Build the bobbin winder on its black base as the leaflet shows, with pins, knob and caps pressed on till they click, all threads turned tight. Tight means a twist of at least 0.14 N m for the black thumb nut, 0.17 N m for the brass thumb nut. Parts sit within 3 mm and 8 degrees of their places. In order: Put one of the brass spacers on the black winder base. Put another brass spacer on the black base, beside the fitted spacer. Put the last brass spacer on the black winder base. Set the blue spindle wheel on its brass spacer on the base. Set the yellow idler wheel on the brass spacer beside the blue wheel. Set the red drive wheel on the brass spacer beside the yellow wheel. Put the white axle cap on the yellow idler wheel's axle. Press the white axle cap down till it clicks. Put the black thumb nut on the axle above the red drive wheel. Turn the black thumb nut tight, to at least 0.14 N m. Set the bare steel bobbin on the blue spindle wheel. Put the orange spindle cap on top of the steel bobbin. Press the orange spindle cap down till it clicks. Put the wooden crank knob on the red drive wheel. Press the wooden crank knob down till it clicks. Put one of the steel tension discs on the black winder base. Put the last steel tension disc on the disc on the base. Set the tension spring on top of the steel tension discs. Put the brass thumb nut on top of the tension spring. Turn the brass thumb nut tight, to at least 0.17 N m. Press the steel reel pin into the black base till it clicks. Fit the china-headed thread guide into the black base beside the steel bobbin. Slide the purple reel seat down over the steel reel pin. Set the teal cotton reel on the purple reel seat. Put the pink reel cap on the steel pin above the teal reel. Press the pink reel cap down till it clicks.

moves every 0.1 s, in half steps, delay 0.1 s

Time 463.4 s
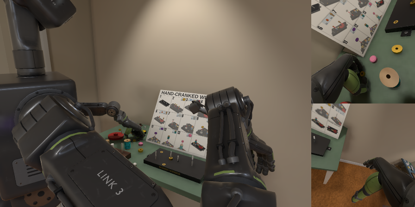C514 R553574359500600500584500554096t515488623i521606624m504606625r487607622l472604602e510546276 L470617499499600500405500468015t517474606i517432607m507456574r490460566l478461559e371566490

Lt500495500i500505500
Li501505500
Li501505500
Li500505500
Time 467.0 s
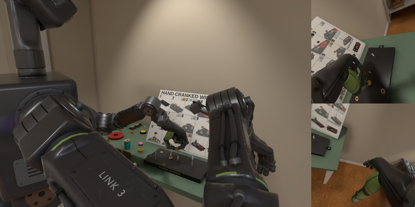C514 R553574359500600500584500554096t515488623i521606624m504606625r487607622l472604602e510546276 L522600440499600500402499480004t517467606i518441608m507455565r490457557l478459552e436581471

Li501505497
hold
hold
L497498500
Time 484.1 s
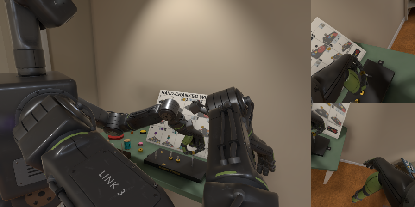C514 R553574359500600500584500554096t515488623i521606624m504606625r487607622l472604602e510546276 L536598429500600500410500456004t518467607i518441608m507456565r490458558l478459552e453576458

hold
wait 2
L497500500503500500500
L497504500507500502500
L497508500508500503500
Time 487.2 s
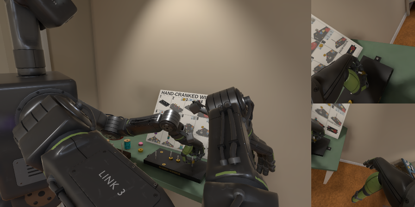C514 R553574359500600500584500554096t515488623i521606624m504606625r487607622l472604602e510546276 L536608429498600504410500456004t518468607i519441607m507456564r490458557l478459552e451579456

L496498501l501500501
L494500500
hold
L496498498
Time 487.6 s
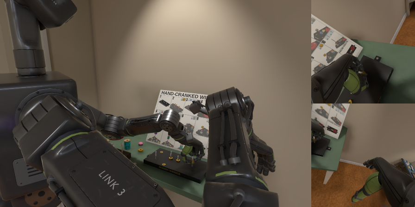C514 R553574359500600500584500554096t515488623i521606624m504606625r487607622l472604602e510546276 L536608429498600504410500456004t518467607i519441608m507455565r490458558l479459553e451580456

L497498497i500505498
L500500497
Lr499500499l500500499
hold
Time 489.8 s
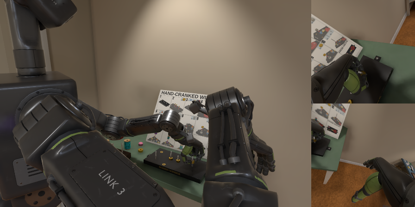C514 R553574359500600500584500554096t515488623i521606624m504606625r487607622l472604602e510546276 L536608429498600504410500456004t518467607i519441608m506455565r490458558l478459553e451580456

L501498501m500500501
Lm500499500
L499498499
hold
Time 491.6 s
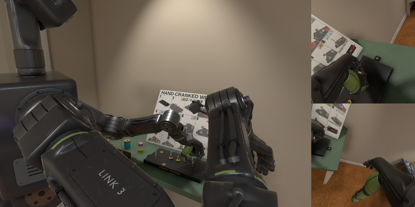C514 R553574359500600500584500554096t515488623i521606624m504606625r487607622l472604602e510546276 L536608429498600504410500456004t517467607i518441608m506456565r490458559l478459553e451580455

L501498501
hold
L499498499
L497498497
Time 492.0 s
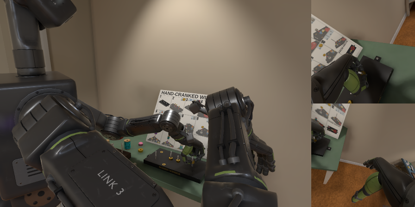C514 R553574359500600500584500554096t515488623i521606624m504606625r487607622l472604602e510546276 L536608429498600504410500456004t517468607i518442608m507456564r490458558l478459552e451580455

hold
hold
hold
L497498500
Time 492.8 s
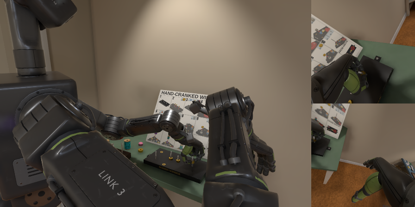C514 R553574359500600500584500554096t515488623i521606624m504606625r487607622l472604602e510546276 L536608429498600504410500456004t517468607i518441608m507455565r490458558l478459552e451580456

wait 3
Lt500498499i500503499m499500500
Lt500499500i500501500m499500500
Lt500501500i500499500m501500500
Lt500504501i500496500m501500500
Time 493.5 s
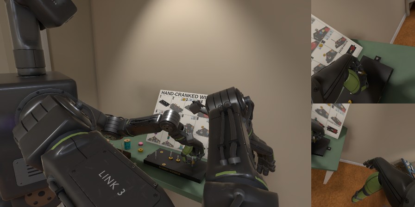C514 R553574359500600500584500554096t515488623i521606624m504606625r487607622l472604602e510546276 L536608429498600504410500456005t517468607i518441608m506455565r490458558l478459552e451580456

Lt500506501i500493500m501500501
Lt500506501i499493500m499501505r500501504l500500502
Lt500501499i499496500m499500506l500500503
Lm499500507l500500504
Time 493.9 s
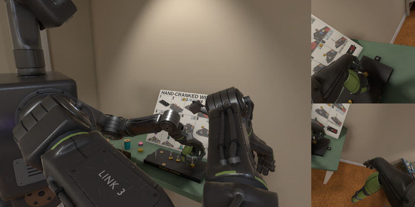C514 R553574359500600500584500554096t515488623i521606624m504606625r487607622l472604602e510546276 L536608429498600504410500456014t517474608i518434608m507456567r490459560l478459553e451580456

L499498501i500501499m499499507r500500502l501502505
Lt500499499m499500506r500500502l501502503
Lm500500505r500500502l501501503
Lm500501501r500500502
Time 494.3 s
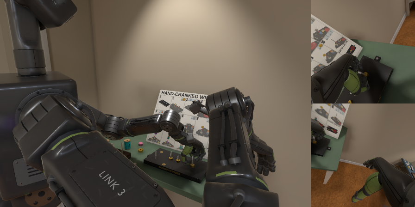C514 R553574359500600500584500554096t515488623i521606624m504606625r487607622l472604602e510546276 L536608429498600504410500456012t517472607i518434607m506456575r490459563l478461558e451580456

Lm500500499r500500502
L497494500m500500498r500500502
L499480499
L499466499r500501501
L497464500
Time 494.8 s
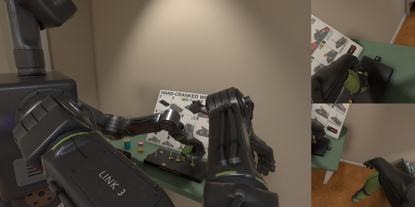C514 R553574359500600500584500554096t515488623i521606624m504606625r487607622l472604602e510546276 L536606429498600504410500456012t517472606i518434607m506456574r490459565l479461559e451579456

L497470500
L497482500
hold
hold
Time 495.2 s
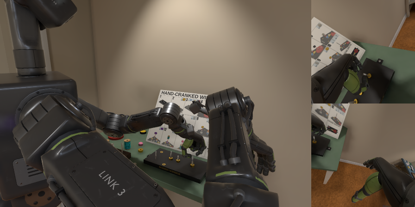C514 R553574359500600500584500554096t515488623i521606624m504606625r487607622l472604602e510546276 L536601429498600504410500456012t517472606i518434607m506456574r490460566l479461559e453577456

hold
Lt500501502i500498503m500500501
Lt501508510i499489512m500499513
Lt500522517i501475518m499486535
Lt499532515i505466513m499455547
Lt500532507m500446536
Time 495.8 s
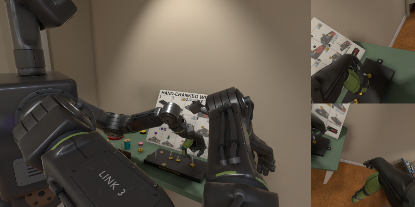C514 R553574359500600500584500554096t515488623i521606624m504606625r487607622l472604602e510546276 L536601429498600504410500456027t518480616i517422620m506455589r490460566l479461559e453577456

Lt498520501i505489500m502452516
Lt498509498i503495499m501474502
hold
hold
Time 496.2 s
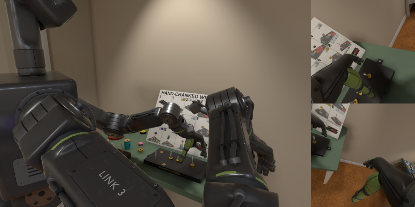C514 R553574359500600500584500554096t515488623i521606624m504606625r487607622l472604602e510546276 L536601429498600504410500456096t516512623i523397625m506397626r490460566l479461559e453577456

Lm500499500
hold
hold
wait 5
L497482500
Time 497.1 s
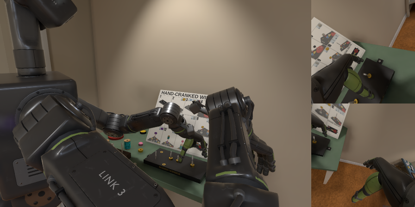C514 R553574359500600500584500554096t515488623i521606624m504606625r487607622l472604602e510546276 L536601429498600504410500456096t515512623i524396625m506394625r490460566l479461559e453577456

L493468504t500489502i500506501m500506500
L473468524t500482502i500512501m500512500
L449480548i500510500m500512500e466502549
L430490565t500488500m500512500e446496575
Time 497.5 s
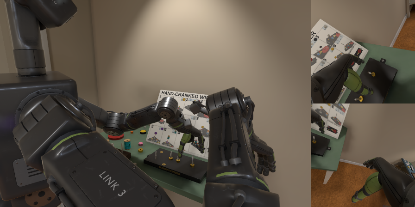C514 R553574359500600500584500554096t515488623i521606624m504606625r487607622l472604602e510546276 L533596432498600505410500456081t515500625i524406627m506402625r490460566l479461559e452576458

L424496573t500489500i500506499m500512500e436496578
L422498575t500487500i500510500m500512500e427504568
L422498572t500488500i500511500m500512500e423508558
L424498571t500497500i500511500m500512500e417502555
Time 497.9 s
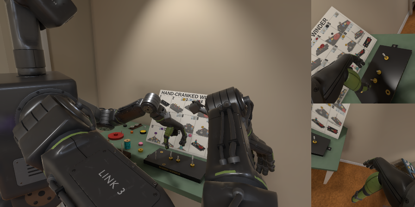C514 R553574359500600500584500554096t515488623i521606624m504606625r487607622l472604602e510546276 L517595448499600504410501456055t515485625i524415626m506417625r490460566l479461559e438576474

L422498572499498499500t500498500i500510500m500505500
L423498573t500498500i500505500m500504500
L424500573499500501500t500499500
L423498573t500494499i500502499m500505499r500499498l500500498
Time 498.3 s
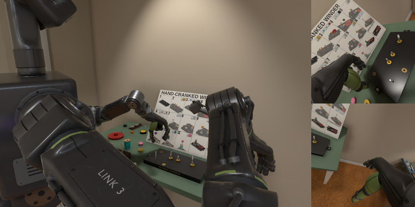C514 R553574359500600500584500554096t515488623i521606624m504606625r487607622l472604602e510545275 L501595464499600504410501456041t515481625i524425626m506425625r490460566l479461559e419577485

L422498572t500498499m500501499r500499500l500501500
L422498572t500499500i500501500m501500500e395476524
L422498572499500499500t500502500r500500501
L423498573
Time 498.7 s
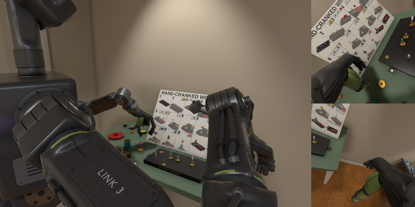C514 R553574359500600500584500554096t515488623i521606624m504606625r487607622l472604602e510545275 L484595479499600503410501456037t515479624i524427625m506427625r490459566l478461559e397572492

L423498573
L429498577499500501500
L442498579
L479498585
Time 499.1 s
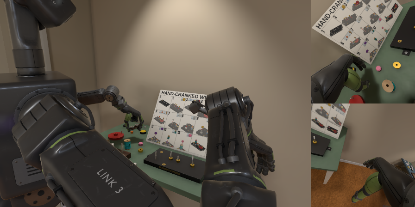C514 R553574359500600500584500554096t515488623i521606624m504606625r487607622l472604602e510545275 L469595496499600502410500456039t515480624i524426625m507426625r490459566l478462559e374559494

L517498592499500499500
L546498590
L554498588
L557498585500498500500
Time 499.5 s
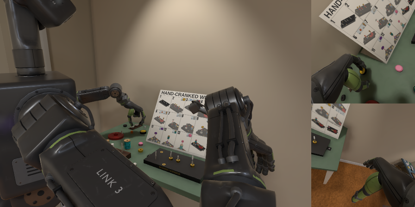C514 R553574359500600500584500554096t515488623i521606624m504606625r487607622l472604602e510545275 L473595515500600501410500456039t515480624i524426625m507426625r490459566l478462559e375558495

L557500585
L555512580
L550526571501500499500
L531542544
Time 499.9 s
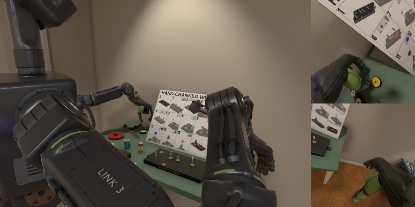C514 R553574359500600500584500554096t515488623i521606624m504606625r487607622l472604602e510545275 L486597533500600500410500455039t515480624i524426625m507426625r490459566l478462559e392563496

L510548518
L500532503
hold
hold
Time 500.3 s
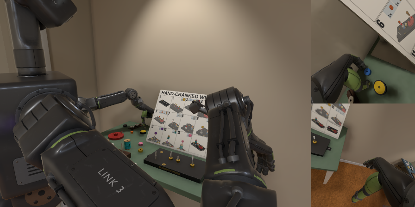C514 R553574359500600500584500554096t515488623i521606624m504606625r487607622l472604602e510545275 L488605538500600500410500456039t515480624i524426625m507426625r490459566l478462559e399566495

hold
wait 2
L500498497
hold
hold
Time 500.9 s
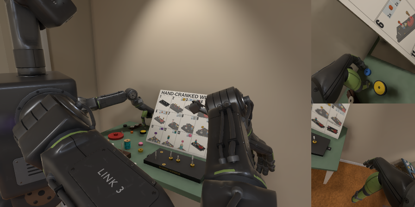C514 R553574359500600500584500554096t515488623i521606624m504606625r487607622l472604602e510545275 L489605538500600501410500455039t515480624i524426625m507426625r490459566l478462559e399566495

hold
L512508508
L523518514
L518514508
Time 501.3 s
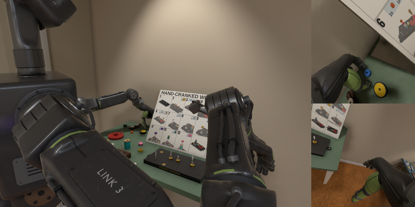C514 R553574359500600500584500554096t515488623i521606624m504606625r487607622l472604602e510545275 L491606539500600500410500455039t515480624i524426625m507426625r490459566l478462559e400566495

hold
hold
hold
hold
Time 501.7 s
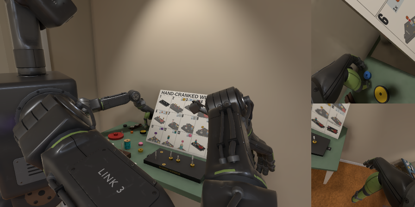C514 R553574359500600500584500554096t515488623i521606624m504606625r487607622l472604602e510545275 L492607539500600501410500456039t515480624i524426625m507426625r490459566l478462559e403567494

L500498500
L500500500
L500504500
L499508499
L499508499
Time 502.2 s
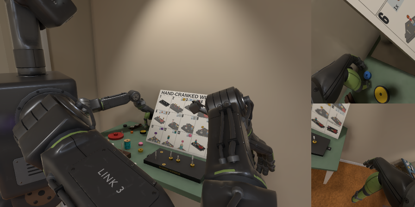C514 R553574359500600500584500554096t515488623i521606624m504606625r487607622l472604602e510545275 L492608539500600501410500455039t515480624i524426625m507426625r490459566l478462559e404567494

L499508499
L499508499
L497508500
L497508500
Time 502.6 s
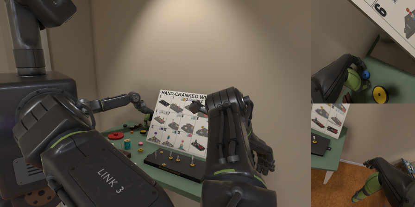C514 R553574359500600500584500554096t515488623i521606624m504606625r487607622l472604602e510545275 L492610539500600501410500455039t515480624i524426625m507426625r490459566l478462559e404568494

L499508499
L500508500
L499508501
L499498499m499500500
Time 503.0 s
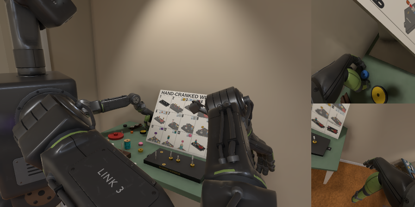C514 R553574359500600500584500554096t515488623i521606624m504606625r487607622l472604602e510545275 L492612539500600501410500455039t515481624i524427625m507427625r490459566l478462559e404569493

hold
L497498500
hold
L497498500
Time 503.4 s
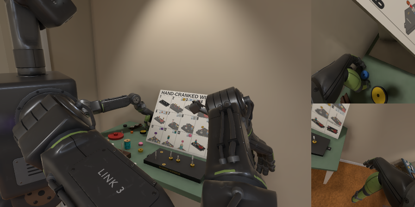C514 R553574359500600500584500554096t515488623i521606624m504606625r487607622l472604602e510545275 L493612539500600500410500456039t515480624i524427625m506427625r490459566l478462559e404569493

hold
L497498500
L496498501
L494500502t500495500i500505500m500505500
hold
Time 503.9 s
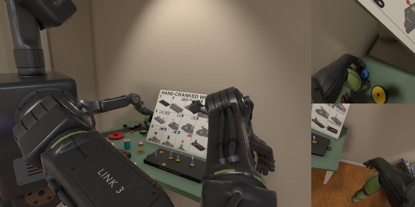C514 R553574359500600500584500554096t515488623i521606624m504606625r487607622l472604602e510545275 L492612539500600501410500455039t515480624i524427625m506427625r490459566l478462559e404569493

Li500505500m500505500
Lt500496500i500506500m500505500
Li500506500m500505500
Lt500496500i500506500m500505500
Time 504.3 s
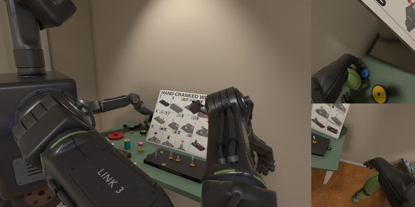C514 R553574359500600500584500554096t515488623i521606624m504606625r487607622l472604602e510545275 L492612540500600501410500455029t515476624i524431626m506433625r490459566l478462559e403569493

Lt500496500i500506500m500505500
Lt500501500i500507499m500502500
Lt500496499i499504499m500502499
L497500500t501489497i499504498m500503498r500500498l501499498
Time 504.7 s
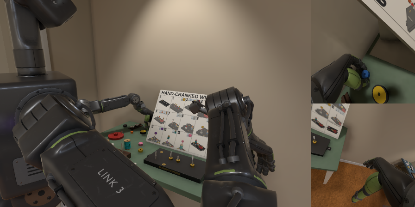C514 R553574359500600500584500554096t515488623i521606624m504606625r487607622l472604602e510545275 L492612540500600501411501455023t515474625i524436626m506437626r490459566l478462559e403569493

Lt501483496i499505498m500505498r500500497
Li499506498m500505498l501499497
Li499508498m500506498r500500497
Lr500500497l501500498
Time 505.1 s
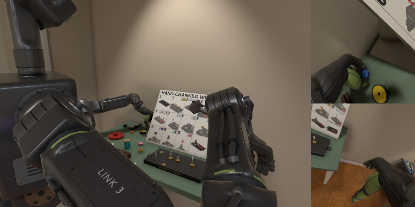C514 R553574359500600500584500554096t515488623i521606624m504606625r487607622l472604602e510545275 L492612540500600501410500455021t515472624i524436625m506437625r490459563l479461557e403569493

Ll500500498
Li498508498r500500497l500500498
hold
L499494499t502486496r500499497l500499498
